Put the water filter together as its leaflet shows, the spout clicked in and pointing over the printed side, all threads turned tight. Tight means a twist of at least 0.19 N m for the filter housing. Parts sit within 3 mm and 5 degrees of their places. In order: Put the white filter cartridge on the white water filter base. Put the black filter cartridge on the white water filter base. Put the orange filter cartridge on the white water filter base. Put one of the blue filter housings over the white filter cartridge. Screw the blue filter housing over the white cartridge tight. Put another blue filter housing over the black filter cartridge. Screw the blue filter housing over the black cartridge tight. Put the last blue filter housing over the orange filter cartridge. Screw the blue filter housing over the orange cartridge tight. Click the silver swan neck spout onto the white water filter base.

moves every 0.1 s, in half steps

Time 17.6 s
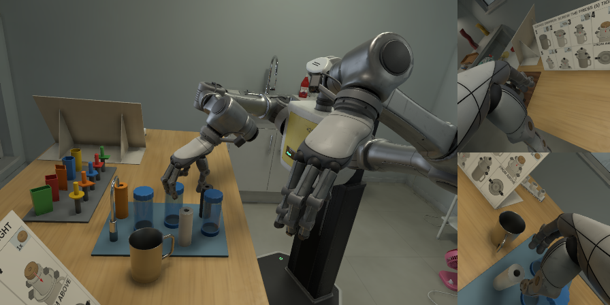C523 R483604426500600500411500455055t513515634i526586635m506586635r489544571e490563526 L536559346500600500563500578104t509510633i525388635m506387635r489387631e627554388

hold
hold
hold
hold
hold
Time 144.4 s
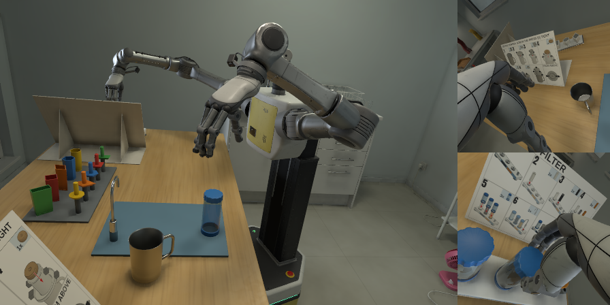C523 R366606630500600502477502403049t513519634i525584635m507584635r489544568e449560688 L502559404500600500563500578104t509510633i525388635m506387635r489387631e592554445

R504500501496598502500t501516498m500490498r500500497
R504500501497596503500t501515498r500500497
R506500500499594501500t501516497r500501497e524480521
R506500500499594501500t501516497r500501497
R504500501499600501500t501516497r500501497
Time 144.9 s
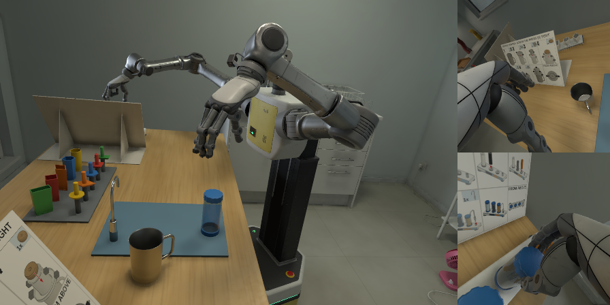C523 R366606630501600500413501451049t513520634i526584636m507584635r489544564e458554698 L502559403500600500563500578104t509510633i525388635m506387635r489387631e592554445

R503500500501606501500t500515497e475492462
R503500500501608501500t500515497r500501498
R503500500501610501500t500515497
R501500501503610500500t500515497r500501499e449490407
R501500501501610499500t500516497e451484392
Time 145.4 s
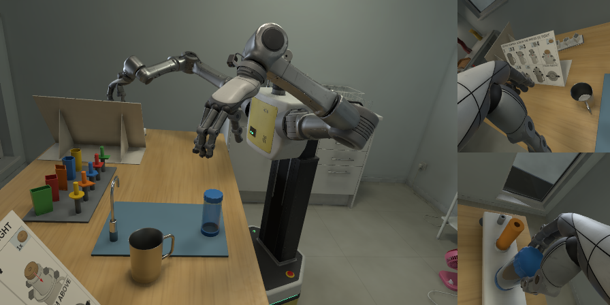C523 R366606630500600498418501557049t513519634i526584636m507584635r489546560e449552683 L502559403500600500563500578104t509510633i525388635m506387635r489387631e592554445

R501498501501608499500t501516497
R501498501504608498500t501517497e458504382
R503502503504610498500t501517497e465492367
R503502503503606497500t501518497m500492498e476488358
R503500503503594497500t501518497e485500361
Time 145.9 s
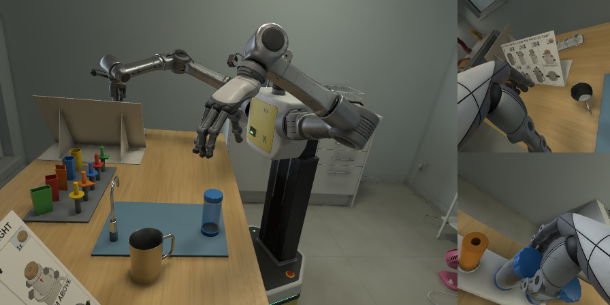C523 R366607630500600498506502600049t513517634i526582635m507582635r489546560e440549652 L502559403500600500563500578104t509510633i525388635m506387635r489387631e592554445

R501498501503580500500t501518498i499492499
R503498503503566500500t501518498e486546389
R503498503500536500500t501518497
R503498503501510501500t501519497
Rt501517497
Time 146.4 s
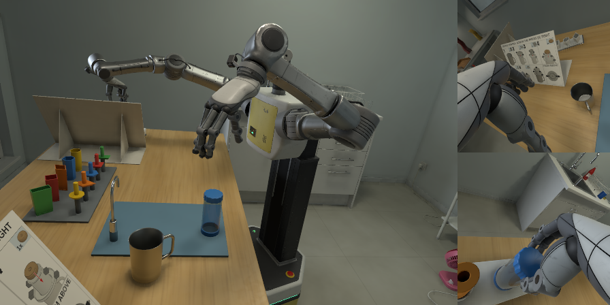C523 R366607630500600499551501586049t513518634i526583636m507583635r489546560e438553633 L502559403500600500563500578104t509510633i525388635m506387635r489387631e592554445

Rt501518497
Rt501512498i499494499m500495499
R503498503500498500500t500503500i500499500m500499500
Rt500499500i500501500m500501500
R504500504500496500500
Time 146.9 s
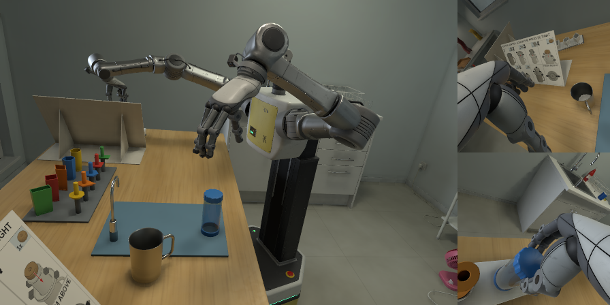C523 R366607630500600500550501586052t513517634i526585636m507585636r489546560e438553633 L502559403500600500563500578104t509510633i525388635m506387635r489387631e592554445

Rt500499500i500501500m500501500
R503498503500496500500t500499500
R503498503500484500500t500497500i500504500m500504500e503490500
R503498503500452500500t499494500i500507500m500507500r500498504
R504498504500420500500r500497507
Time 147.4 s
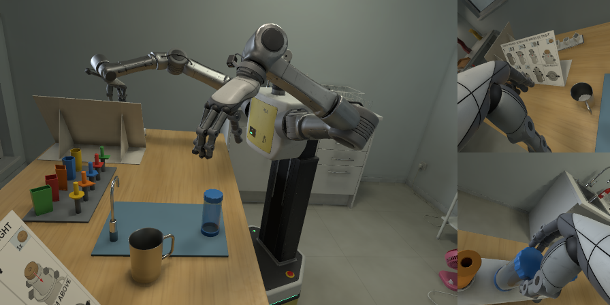C523 R366607630500600500525500597062t512512634i526590636m507590636r489545562e440547638 L502559403500600500563500578104t509510633i525388635m506387635r489387631e592554445

R506498505499402501500r500498508e531436592
R506498505499394501500r500499506
R503500503497392500500r500500504
R501500501497392500500
R501500501497392500500
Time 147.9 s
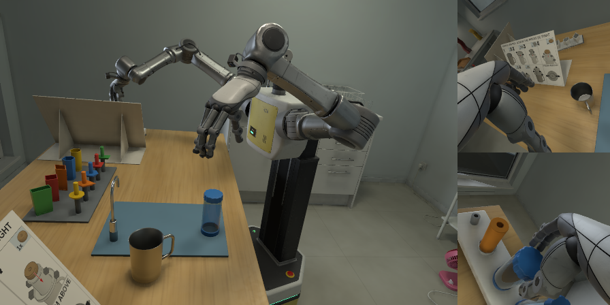C523 R367607630501600501432500573066t512510634i526592636m507592636r489543571e449536667 L502559403500600500563500578104t509510633i525388635m506387635r489387631e592554445

R503498503497392500500r500500501
R502498504496392502500e537522597
R502498504496392502500
R500498503496396502500
R500498503496402502500e518518540
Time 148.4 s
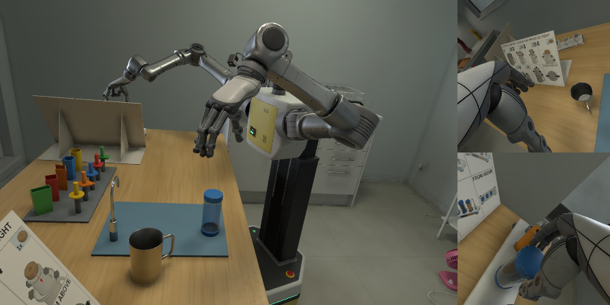C523 R367607630501600501402501481066t512510634i526592636m507592636r489543571e459542691 L502559403500600500563500578104t509510633i525388635m506387635r489387631e592554445

R500496503496406502500
R500496503497412500500e492530509
R499496504497412500500e475552502
R499496501497410500500e460568488
R500498503497406500500
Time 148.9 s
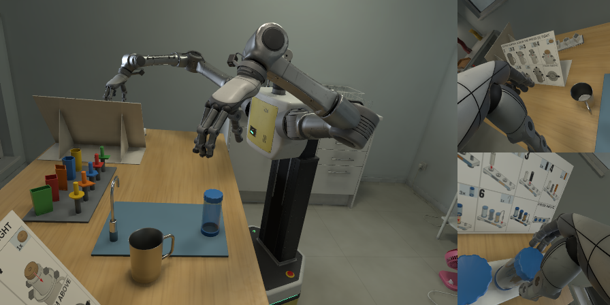C523 R367606630500600501443501418066t512510634i526592636m507592636r489543571e456552694 L502559403500600500563500578104t509510633i525388635m506387635r489387631e592554445

R500500503499398499500
R501498499499398499500
R503500497499412499500
R503498500500426497500
R504498501501434499500e448528357
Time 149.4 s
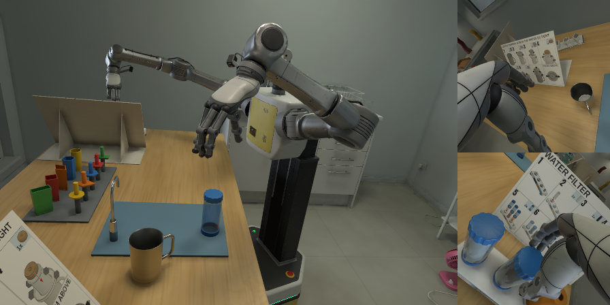C523 R366606630498600499531500405066t512510634i526592636m507592636r489543571e441562671 L502559403500600500563500578104t509510633i525388635m506387635r489387631e592554445

R508502499500456497500
hold
hold
hold
hold
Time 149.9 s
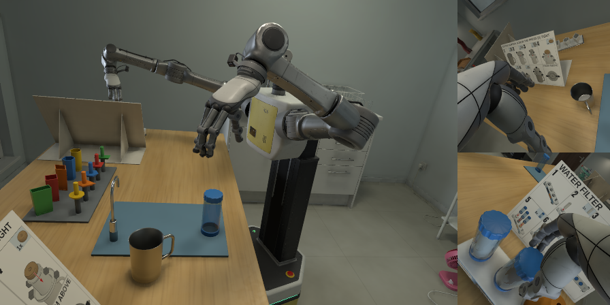C523 R366606630500600499543499410066t512510634i526592636m507592636r489543571e437564658 L502559404500600500563500578104t509510633i525388635m506387635r489387631e592554445

hold
Rt500502500i500498500m500497500
R506498500500502500500t501504500i500496500m500495500
R506498502500504500500i500496500m500495500
R506498502500504500500t501504500i500495500m500495500
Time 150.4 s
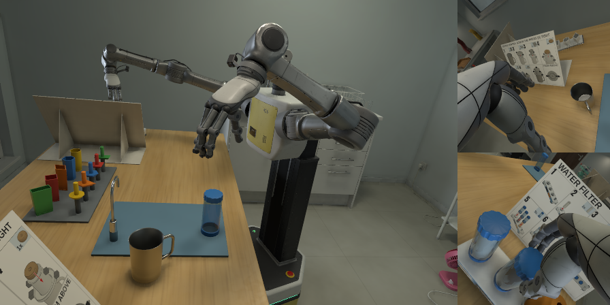C523 R366607630500600499542499409059t512513634i526589636m507587636r489543571e437564659 L502559403500600500563500578104t509510633i525388635m506387635r489387631e592554445

R504500501500504500500t501504500i500495500m500495500
R504500501500504500500t501504500i500495500m500495500
Rt501504500i500495500m500499500
Rt500499500i499499500m500499500
R504500504500502500500t500506499i499497499m500496499r500500499
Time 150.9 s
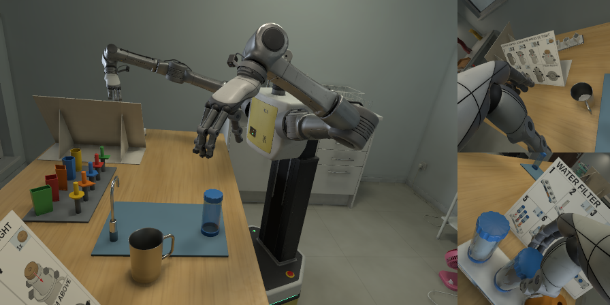C523 R366607630500600499540499408052t513516634i526584636m507584636r489543571e438564661 L502559403500600500563500578104t509510633i525388635m506387635r489387631e592554445

Rt501513498i499494499m499492498r500500497
Rt501518497i499491498m499490497
R503498503499508501500t501516498i499491499r500500497
R501498501501538501500t501517498i499490499m500489498r500500497
R503498503500570500500t501517498r500500497
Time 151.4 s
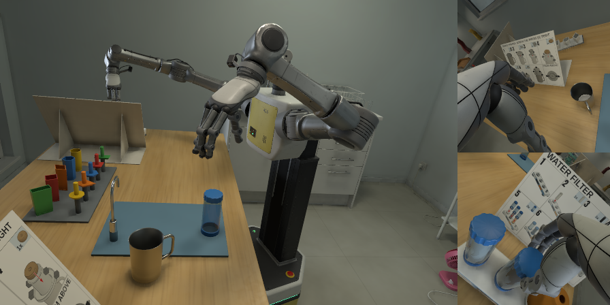C523 R366607630500600501521501402049t513518634i526583635m507583635r489543567e440564669 L502559403500600500563500578104t509510633i525388635m506387635r489387631e592554445

R504498504499590501500t500517497r500500497e558476624
R504500504499602501500t500517497r500501497
R504500504497604500500t500517497r500501497
R503500503499598501500t500517497r500501497
R503500503499594501500t500516497r500501498
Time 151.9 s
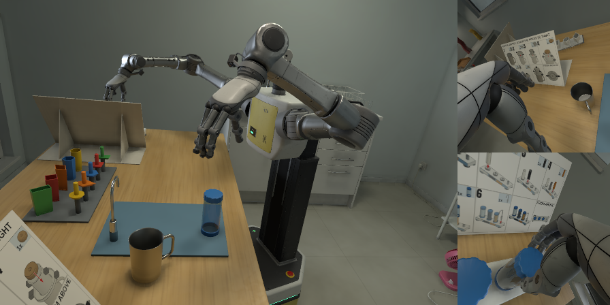C523 R366607630501600501434501425049t513518634i526583636m507583636r489545562e455556695 L502559403500600500563500578104t509510633i525388635m506387635r489387631e592554445

R504500501499594501500t500516497
R504500501499596501500t500516497r500502499e507484501
R504500501500602503500t500516497
R504500501501606501500t500516497
R503500503500608500500t500516497m500489497
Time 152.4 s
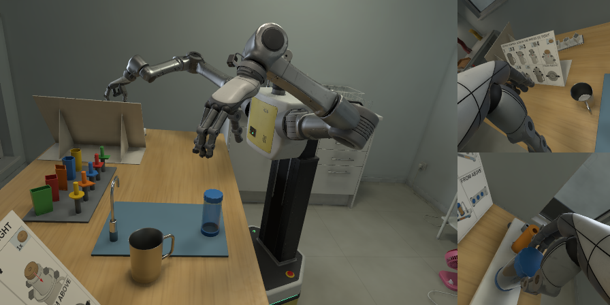C523 R366607630500600499401500511049t513519634i526583636m507584636r489547560e456553695 L502559403500600500563500578104t509510633i525388635m506387635r489387631e592554445

R503500503501610499500t500516497e453490421
R503500503503610497500t499516497
R503500503504608498500t500516497e451486392
R503500503504608498500t500517497
R504500501503610497500t500517497e459504381
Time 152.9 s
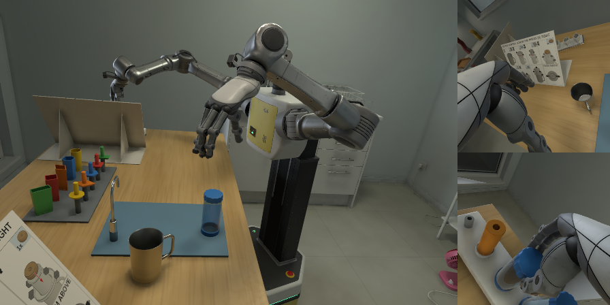C523 R366607630500600498458501591049t513518634i526582636m507583635r489547560e444550672 L502559403500600500563500578104t509510633i525388635m506387635r489387631e592554445

R506502502503610497500t500518497m499491498e468494367
R506502502503604497500t500518497e479486358
R504500501501594499500t500518497i499492499e483502362
R503498503503586500500t500518497
R504498501503562500500t500518497e485552396
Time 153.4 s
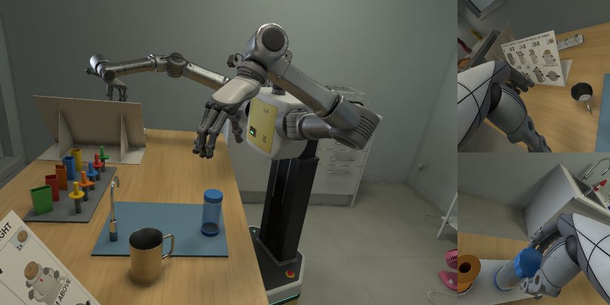C523 R366607630500600499545501589049t513517634i526582635m507582635r489547560e439551639 L502559403500600500563500578104t509510633i525388635m506387635r489387631e592554445

R504498501500528500500t500518497m500491498
Rt499518497
R506498502t499518497
Rt499518497
Rt499518497
Rt500509499i499496499m500495499
R504498501500498500500t500499500i500499500m500499500
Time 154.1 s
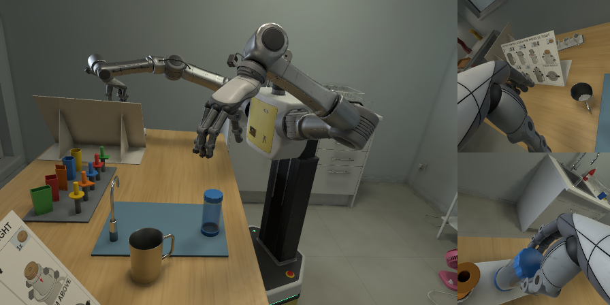C523 R366607630500600500551501586049t513517634i526582635m507583635r489547560e438553633 L502559403500600500563500578104t509510633i525388635m506387635r489387631e592554445

R504498501500496500500i500501500m500501500
R504498501500496500500
R504500501500496500500t500499500i500501500m500501500
R504500501500496500500i500501500m500501500
R503498503500476500500t499495500i500505500m500505500e508478515
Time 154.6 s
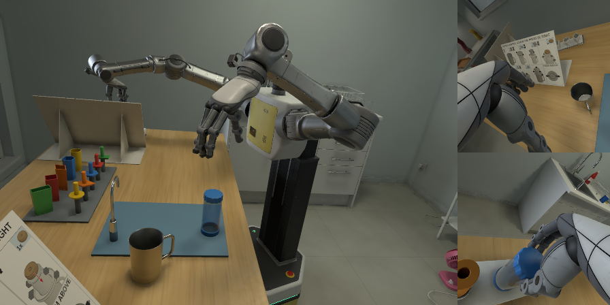C523 R366607630500600500548500588053t513515634i527585636m507585636r489547560e438553634 L502559403500600500563500578104t509510633i525388635m506387635r489387631e592554445

R503498505499438501500t499493500i499510500m500507500r500498505
R505498507499410501500t499495500m500506500r500497507e528434586
R506498505499396501500t500498500i499503500r500497507e532442593
R504498504500392500500i500499500r500499505
R503498503499392499500r500500504
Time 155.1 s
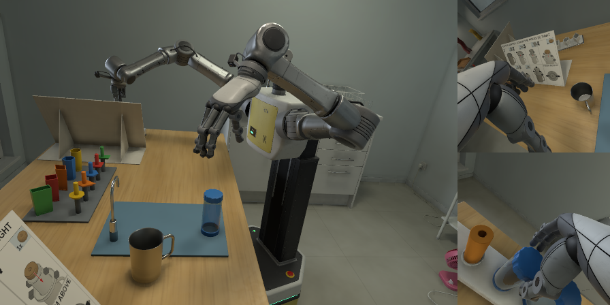C523 R367607630500600501468499595067t512509634i526593636m507592636r489543569e446537657 L502559403500600500563500578104t509510633i525388635m506387635r489387631e592554445

R500500503497392500500
R500500503496392502500e536506607
R502498504496392502500
R503498503496392502500
R502498504497394500500e531524573
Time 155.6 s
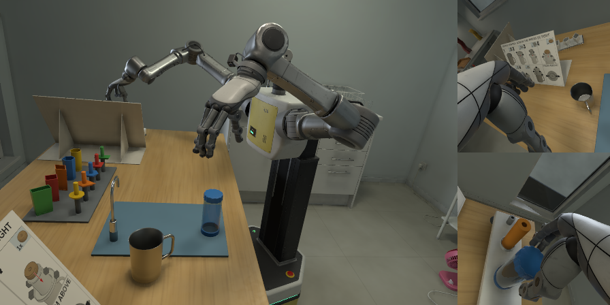C523 R367607630501600500402501522067t512509634i526592636m507592636r489544571e456539686 L502559403500600500563500578104t509510633i525388635m506387635r489387631e592554445

R499498504499398501500
R499496504496404502500
R499498504496410502500
R499498504496416502500e489532506
R500496503497416500500e471554496
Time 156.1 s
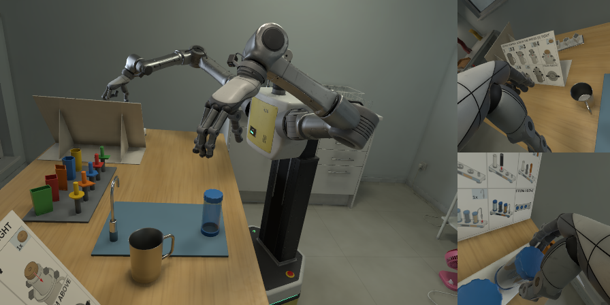C523 R367607630500600501418500443067t512509634i526592636m507592636r489544571e459546694 L502559403500600500563500578104t509510633i525388635m506387635r489387631e592554445

R500498503499410499500e456566480
R500500503499404499500
R500500503499396499500
R503498500499400499500
R503498497499416499500
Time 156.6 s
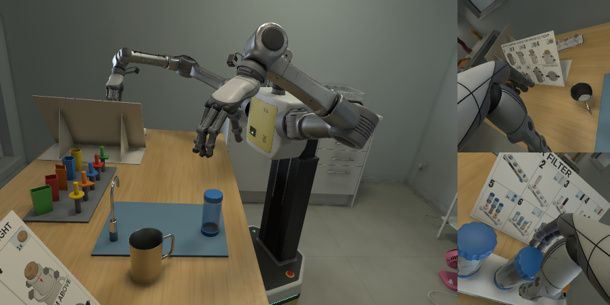C523 R366607630499600500503500400067t512509634i526592636m507592636r489544571e445559681 L502559403500600500563500578104t509510633i525388635m506387635r489387631e592554445

R501498499500428497500
R504500501503440497500
R508502499503466497500
R510502501
hold
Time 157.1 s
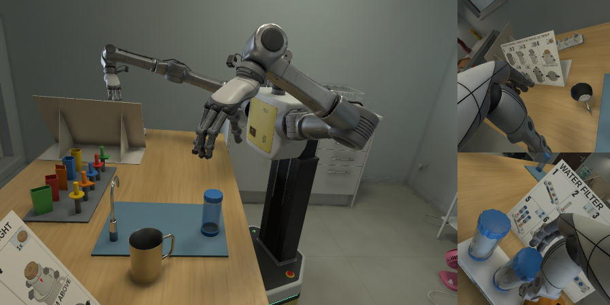C523 R366607630500600499544500410067t512509634i526592636m507592636r489544571e437563658 L501559403500600500563500578104t509510633i525388635m506387635r489387631e592554445

hold
hold
R504500498500502500500t500501500m500499500
Rt501504500i500497500m500496500
R506498502500504500500t501505500i500496500m500495500e497508503
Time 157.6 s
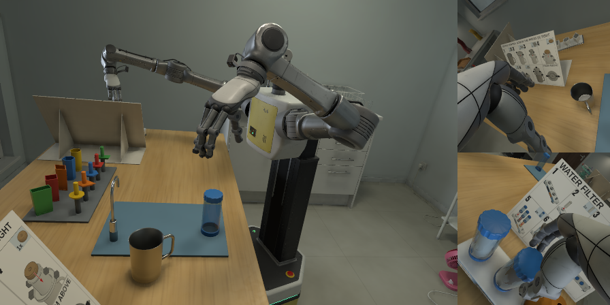C523 R366607630500600500543500410064t512511634i526592636m507591636r489544571e437563658 L502559403500600500563500578104t509510633i525388635m506387635r489387631e592554445

Rt501505500i500496500m500495500
R504500504500504500500t501504500i500495500m500495500
R504500501500504500500t501504500i500495500m500495500
R506500500499504501500t501504500i500495500m500498500
R504498501499510501500t501504500i500495500m500500499
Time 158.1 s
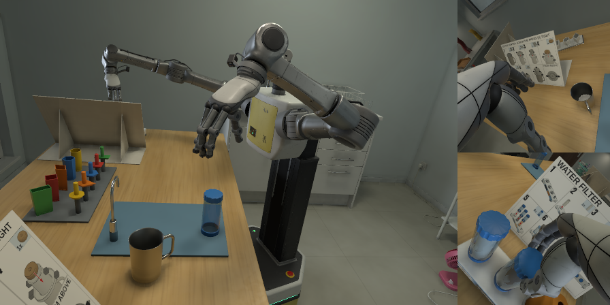C523 R366607630500600500540500408052t513516634i526584636m507584636r489544571e438564662 L502559403500600500563500578104t509510633i525388635m506387635r489387631e592554445

R503498503500538500500t500499500i500499500m500499500
R503498503499570499500t500506499i499497499m500495499r500500499e542482607
R506498505497590500500t501513499i499493499m500492499r500500497
R506498505499602501500t501518498i499491499m500491498
R506498502499604501500t501516498r500500497
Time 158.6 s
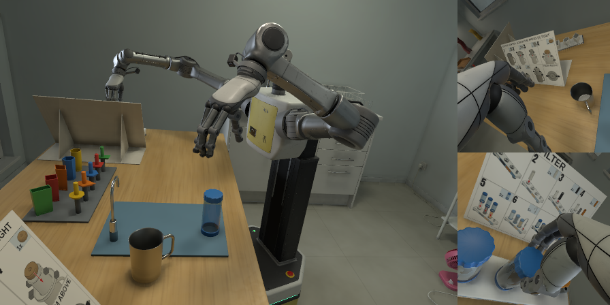C523 R366607630501600501475502403049t513519634i526584636m507584636r489544569e450559688 L502559403500600500563500578104t509510633i525388635m506387635r489387631e592554445

R504500501497600503500t501515497i499490498r500500497e550466558
R504500501497594503500t501515497m500490497r500500497
R504498501499590501500t501515497r500500497
R504498501499590501500t500515498i498490499r500501497
R504498501499598501500t500514498m499490498r500501497
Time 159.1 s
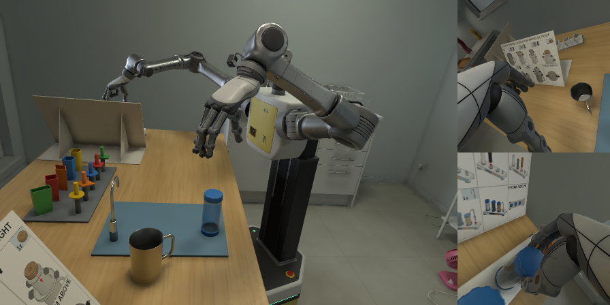C523 R366607630501600500412501452049t513519634i527584635m507584635r489544564e458552697 L502559403500600500563500578104t509510633i525388635m506387635r489387631e592554445

R503498500500606503500t500514498r500501497
R503498500501610501500t500514498r500501498e462488440
R501498501503610500500t500514498
R501498501503608500500t500514498r500502499
R501500501503608500500t500515498e453490397
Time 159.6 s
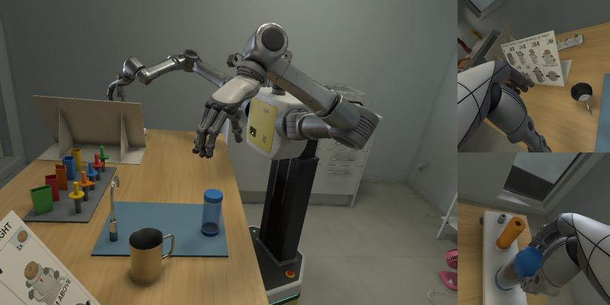C523 R366607630500600498413501548049t513519634i526584636m507584635r489546561e450550683 L502559403500600500563500578104t509510633i525388635m506387635r489387631e592554445

R503500503503610500500t500515498e456486384
R503498503504610498500t500516497m500491498
R503500503503608497500t500516497e463506373
R503500503503606497500t500516497e475498360
R504498501504596498500t500517497i499492499m500492498e482508361
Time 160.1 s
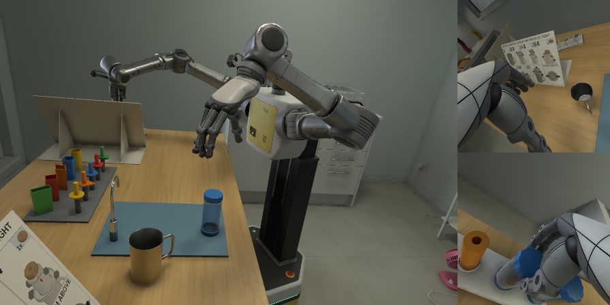C523 R366608630500600498497502600049t513517634i526582635m507583635r489547560e441548652 L502559403500600500563500578104t509510633i525388635m506387635r489387631e592554445

R503498503503586500500t500518497
R503498503501566499500t500517497e487556395
R504498501501532499500t500517497
R504498501t500517497
Rt500516498
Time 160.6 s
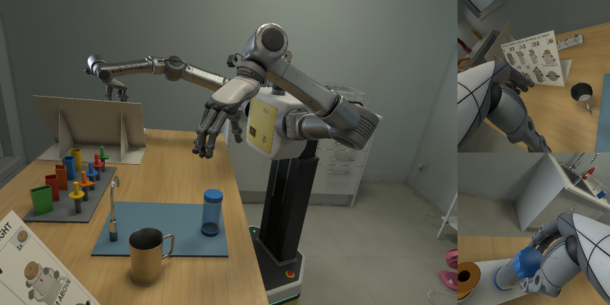C523 R366608630500600499552501586049t513518634i526583636m507583635r489547560e438554633 L502559403500600500563500578104t509510633i525388635m506387635r489387631e592554445

Rt500516498
Rt500516497
Rt500517497
R504498504t500516497
R503496505t500516498
Rt500516497
Rt500516497
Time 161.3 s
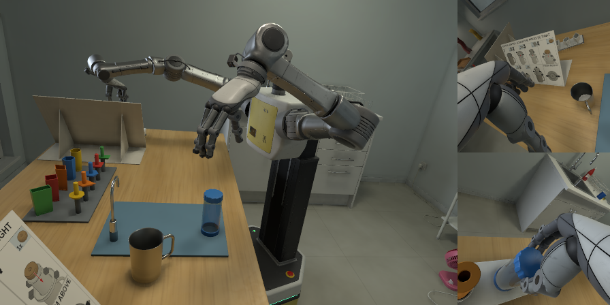C523 R366608630500600500551500586049t513518634i526583636m507583635r489547560e438554633 L502559403500600500563500578104t509510633i525388635m506387635r489387631e592554445

Rt500516498
Rt500513498i499493499m500493498
R504498504500498500500t500505500i500498500m500497500
Rt500499500i500501500m500501500
R504498504500496500500
R503498503i500501500m500501500
R503498503500496500500t500500499i500501500m500501500
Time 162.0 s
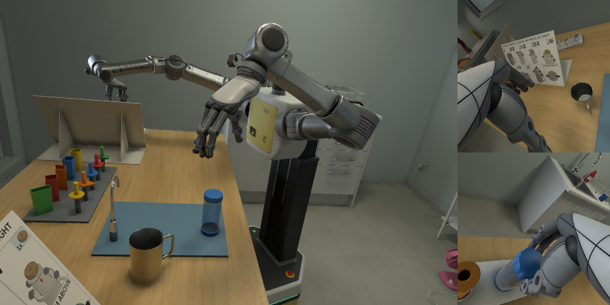C523 R366607630500600500549500587053t513515634i526584636m507584635r489547560e438554634 L502559403500600500563500578104t509510633i525388635m506387635r489387631e592554445

R504498501500492500500t500498500i500503500m500503500
R504498504499462501500t499494500i500507500m500507500r500499503e510458528
R503498505499428501500t499494500i500507500r500499505
R507498507500406500500r500499506
R504498504499396501500t500499500r500499506
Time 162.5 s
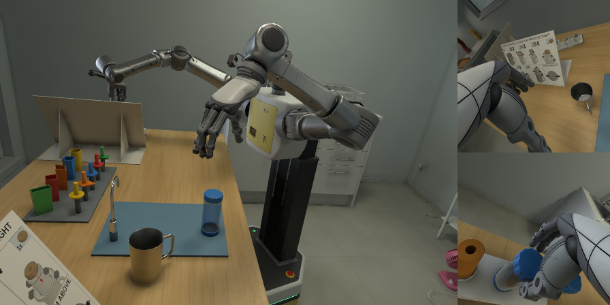C523 R366607630500600500503500600066t512509634i526591636m507591635r489546565e443541647 L502559403500600500563500578104t509510633i525388635m506387635r489387631e592554445

R503500503499392501500r500498505
R501500501497392500500r500498504e535480606
R501500501497392500500
R503498503497392500500
R502498504497392500500e538518598
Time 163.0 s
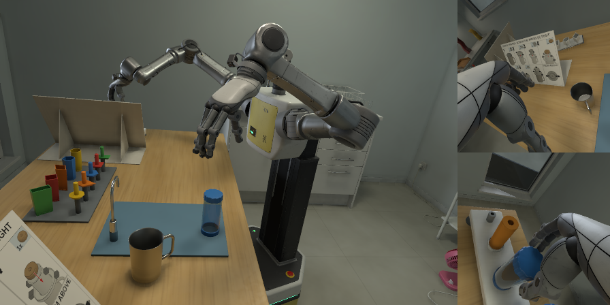C523 R367608630501600501416500554066t512509634i526592636m507592635r489543571e453537677 L502559403500600500563500578104t509510633i525388635m506387635r489387631e592554445

R502498504496392502500
R500498503496394502500
R500498503496398502500e523518547
R500496503496406502500
R500496503496414502500
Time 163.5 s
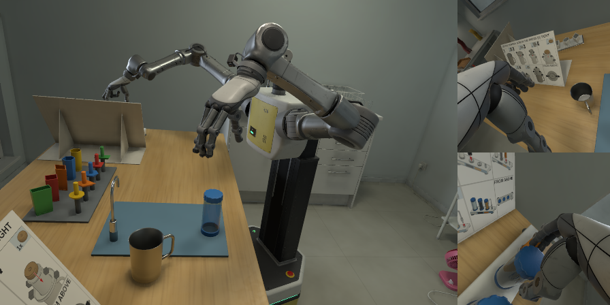C523 R367608630501600501405501468066t512509634i526592636m507592635r489543571e460542693 L502559403500600500563500578104t509510633i525388635m506387635r489387631e592554445

R499498504499416501500e482544505
R499496504499412501500e464564495
R500498503499408499500e453566474
R501500501497402497500
R501500501497396497500
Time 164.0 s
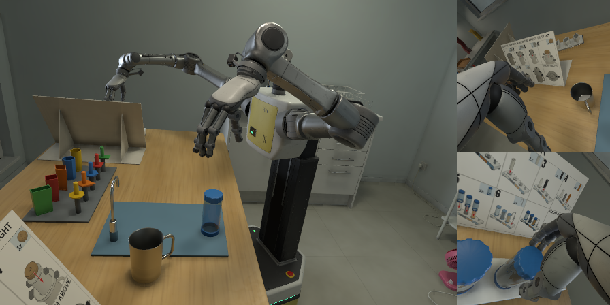C523 R366607631499600501470501405066t512509634i526592636m507592635r489543571e451556689 L502559404500600500563500578104t509510633i525388635m506387635r489387631e592554445

R501498499499404499500
R503500497499422499500
R503498500501432499500
R506500502501446499500
R508502499501472496500
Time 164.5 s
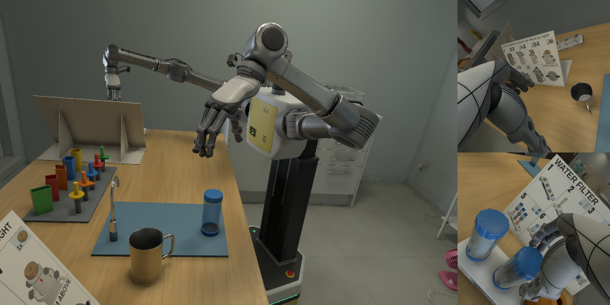C523 R366607630499600498541499409066t512510634i526592636m507592635r489543571e438563661 L502559403500600500563500578104t509510633i525388635m506387635r489387631e592554445

hold
hold
R509500502
hold
hold
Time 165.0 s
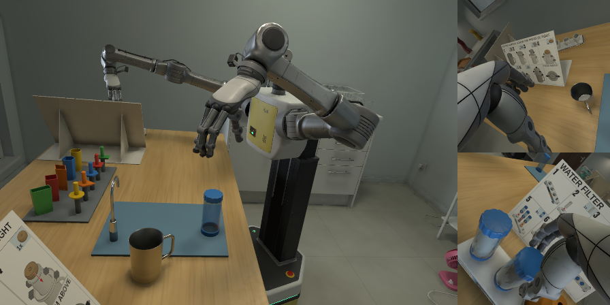C523 R366607630500600499544499410066t512510634i526592636m507592635r489543571e437564656 L502559403500600500563500578104t509510633i525388635m506387635r489387631e592554445

R506500500500502500500t501504500i500497500m500497500
Rt501506500i500496500m500495500
R506498502500504500500i500496500m500495500
Rt501505501i500495500m500495500
R506500502499504501500i500495500m500495500
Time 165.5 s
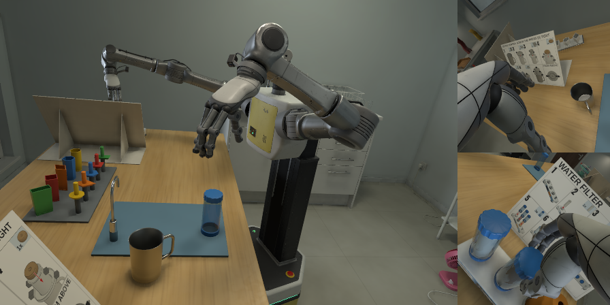C523 R366607630500600500542500409056t513515634i526588636m507587636r489543571e437563658 L502559403500600500563500578104t509510633i525388635m506387635r489387631e592554445

Rt501504500i500495500m500498500
R506498502500504500500t500499500i500498500m500501500
R504498501500510500500t500505499i499496499m500496499
R503498503501538501500t501513498i499494499m500493498r500500497
R504498504500566500500t501518497i499492499m500491498
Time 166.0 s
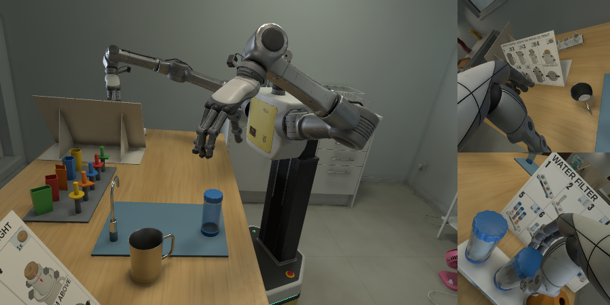C523 R366608630500600501528501404050t513518634i526584635m507584635r489543570e440563669 L501559403500600500563500578104t509510633i525388635m506387635r489387631e592554445

R506498505497588500500t501517497i499491499r500500497
R504498504499604501500t501517497i499490499m500490498r500500497
R506498502499606501500t501517497r500500497e562466587
R504498501497600503500t501516497r500500497
R504498501497594503500t501516497r500501497
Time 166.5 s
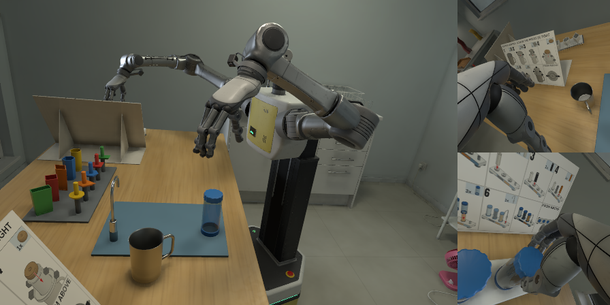C523 R366608630501600501441501419048t513519634i526584636m507584635r489544565e455555695 L502559403500600500563500578104t509510633i525388635m506387635r489387631e592554445

R504498501499590501500t501516497r500501497
R504500501499590501500t501516497r500501497e506484500
R504500501500596500500t501516497r500501498
R503500500501606501500t501516497r500501499
R501498501501596501500t500516497i498489498r500502499
